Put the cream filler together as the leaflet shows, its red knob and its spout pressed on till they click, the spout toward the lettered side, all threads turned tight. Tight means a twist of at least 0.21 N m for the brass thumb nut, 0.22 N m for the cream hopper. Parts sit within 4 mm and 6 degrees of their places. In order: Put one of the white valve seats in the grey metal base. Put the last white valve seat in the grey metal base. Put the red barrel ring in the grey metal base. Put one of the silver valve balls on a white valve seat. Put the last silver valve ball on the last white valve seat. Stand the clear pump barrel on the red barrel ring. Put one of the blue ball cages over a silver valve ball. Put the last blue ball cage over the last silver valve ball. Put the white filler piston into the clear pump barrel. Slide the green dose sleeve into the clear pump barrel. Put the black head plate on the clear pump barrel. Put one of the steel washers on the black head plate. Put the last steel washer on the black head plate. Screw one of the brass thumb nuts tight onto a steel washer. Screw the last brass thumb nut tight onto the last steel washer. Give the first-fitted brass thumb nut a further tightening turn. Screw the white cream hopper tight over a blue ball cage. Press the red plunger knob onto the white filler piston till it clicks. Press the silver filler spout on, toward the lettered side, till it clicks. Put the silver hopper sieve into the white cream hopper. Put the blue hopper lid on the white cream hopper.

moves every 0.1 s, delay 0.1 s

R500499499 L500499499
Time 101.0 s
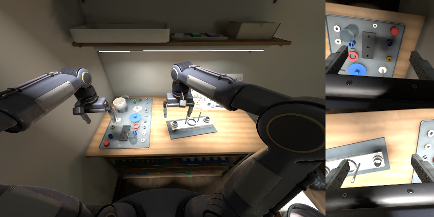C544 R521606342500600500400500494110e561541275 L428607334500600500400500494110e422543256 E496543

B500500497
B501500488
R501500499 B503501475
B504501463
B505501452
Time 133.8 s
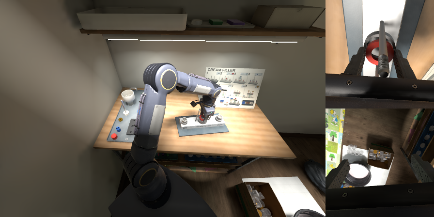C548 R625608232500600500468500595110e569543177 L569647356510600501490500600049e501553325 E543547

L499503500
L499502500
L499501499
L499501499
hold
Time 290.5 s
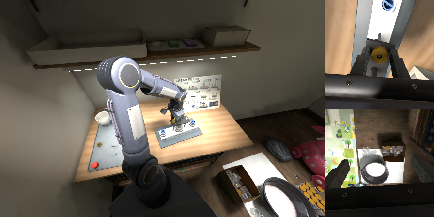C548 R625609232500600500468500595110e570542177 L522650352500600500436500577036e474543313 E543547

L499499499500441500500
L498500499500441500500
L499500499500442500500
L500499499500442500500
L500499500500442500500
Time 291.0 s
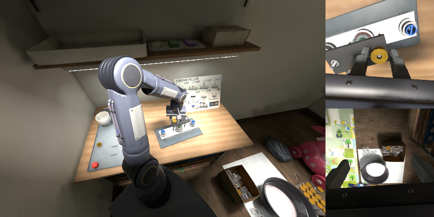C548 R625609232500600500468500595110e570542177 L522650352500600500401500483036e475543312 E543547

L499499500500441500500
L499500499500441500500
L499499499500441500500
L499499499500442500500
L499499499501442500500
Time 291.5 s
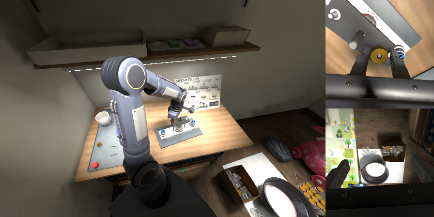C548 R625609232500600500468500595110e570542177 L522650352500600500466500406036e478542310 E543547

L499500499501443500500
L499500499500442500500
L499500499500444500490
L500499500500465500500
hold
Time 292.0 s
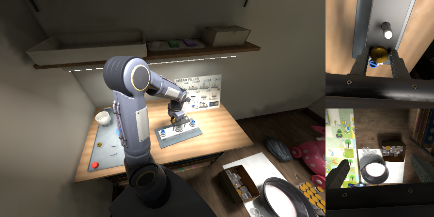C548 R625609232500600500468500595110e570542177 L522650352500600500560500420036e481541308 E543547

hold
L499499499500504500500
L499500499500524500497
L499500499500545500500
L499500499500556500500
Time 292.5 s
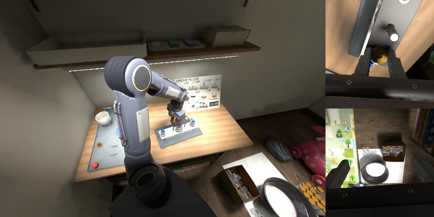C548 R625609232500600500468500595110e570542177 L522650352500600500545500411028e480541309 E543547

L499500499500558500500
L499500499500558500500
L499500499500559500500
L499500499499558500500
L499500499499558500500
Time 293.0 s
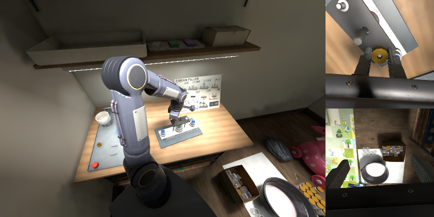C548 R625609232500600500468500595110e570542177 L522650352500600500446500416027e477542310 E543547

L499500499500559500500
L499500499500559499500
L499500499500558500500
L499500499500559500500
L499500499500558500500
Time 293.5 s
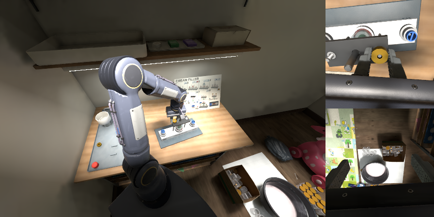C548 R625609232500600500468500595110e570542177 L522650352500600500400500505027e475543312 E543547

L499500499500558500500
L499500499500559500500
L499500499500559500500
L499500499500558500500
L500500499500559500500
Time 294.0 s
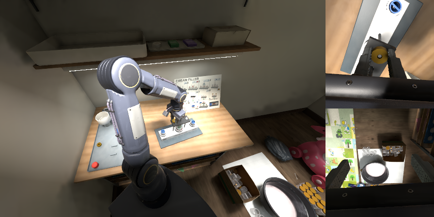C548 R625609232500600500468500595110e570542177 L522650352500600500455500589027e472544313 E543547

L500500499500558500500
L500500499500558500500
L500500499500558500500
L500500499500559500500
L500500499500559500500
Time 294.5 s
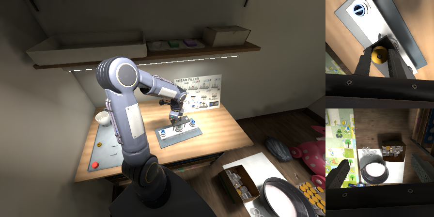C548 R625609232500600500468500595110e570542177 L522650352500600500554500584027e471545315 E543547

L499500499500559500500
L499500498500558500500
L499500498500558500500
L499500498500558500500
L499500498500558500500
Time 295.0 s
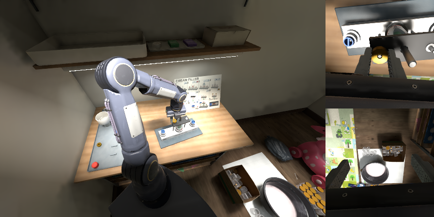C548 R625609232500600500468500595110e570542177 L522651352500600500600500495027e468546316 E543547

L499500498500559500500
L499500498500556500509
L499500498500535500500
L499500499500514500500
hold
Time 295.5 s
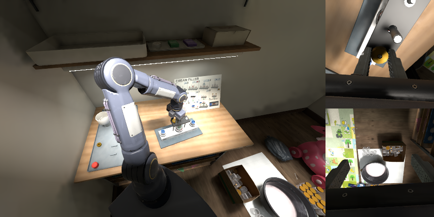C548 R625609232500600500468500595110e570543177 L522651351500600500563500423036e467547318 E543547

hold
L499499499
hold
L499499499500500500500
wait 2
L500499499500477500500
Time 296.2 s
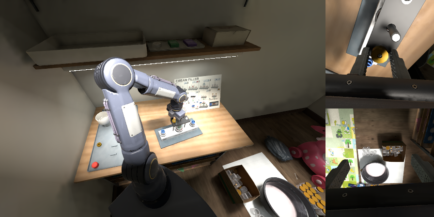C548 R625609232500600500468500595110e570542177 L522651352500600500563500422036e467547318 E543547

L499499499500453500500
L499499500500442500500
L499500499500442500500
L500500499500442500500
L499499499500442500500
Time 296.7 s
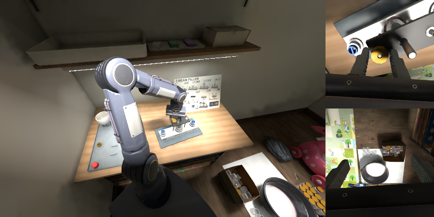C548 R625609232500600500468500595110e570542177 L522651351500600500600500504036e469546316 E543547

L499499500500441500500
L499499500500441501500
L499500499500442500500
L499500499500441500500
L499499499500442500500
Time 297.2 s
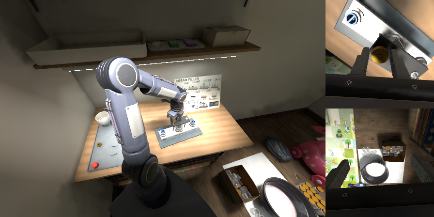C548 R625609232500600500468500595110e570542177 L522651352500600500546500589036e471545315 E543547

L500499499500441500500
L500499499500442500500
L499499499500442500500
L499499500500442500500
L499500499500442500500
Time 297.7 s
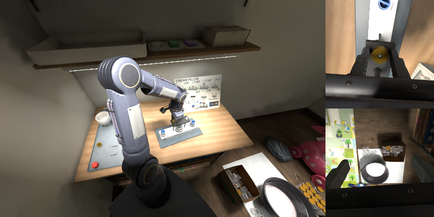C548 R625609232500600500468500595110e570542177 L522651352500600500447500584036e473544313 E543547

L499500499500441500500
L499500499500442500500
L499499500500441500500
L499499500500441500500
L499499499500441500500
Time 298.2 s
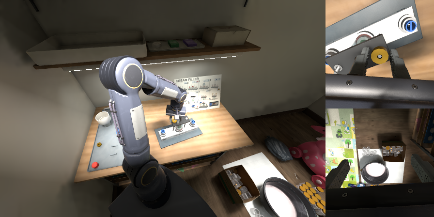C548 R625609232500600500468500595110e570542177 L522651352500600500400500496036e476543311 E543547

L499500499500441500500
L499500499500442500500
L499499499500442500500e502499499
L500499499500442500500
L499499500500441500500
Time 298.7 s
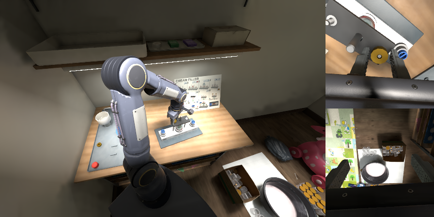C548 R625609232500600500468500595110e570542177 L522651352500600500454500411036e478542310 E543547

L499500499500441500500
L499499499501442500500
L499499499501442500500
L499499500500446500489
L499500500500466500500
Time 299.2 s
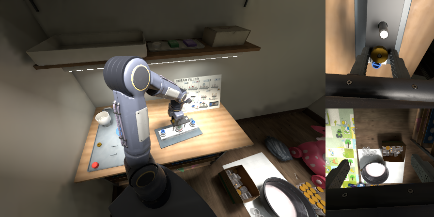C548 R625609232500600500468500595110e570542177 L522651352500600500553500415036e481541308 E543547

L499500499500487500500
hold
L499500499500505500500
L499500499500524500500
L499500499500545500497
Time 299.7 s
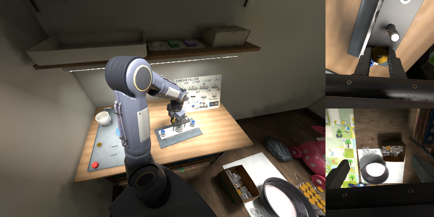C548 R625609232500600500468500595110e570542177 L522651352500600500551500414028e481541308 E543547

L499500499500556500500
L499500499500559500500
L499500499500558500500
L499500499500559500500
L499500499500559500500
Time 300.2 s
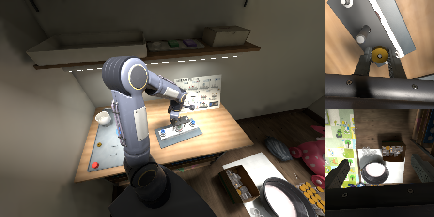C548 R625609232500600500468500595110e570542177 L522651352500600500453500412028e478542310 E543547

L499500499499558500500
L499500499499558500500
L499500499500559500500
L499500499500559500500
L499500499500559500500
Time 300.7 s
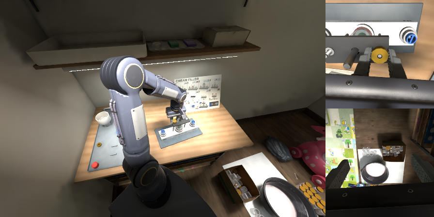C548 R625609232500600500468500595110e570542177 L522651352500600500400500496028e475543312 E543547

L499500499500559500500
L499500499500558500500
L499500499500559500500
L499500499500558500500
L499500499500559500500
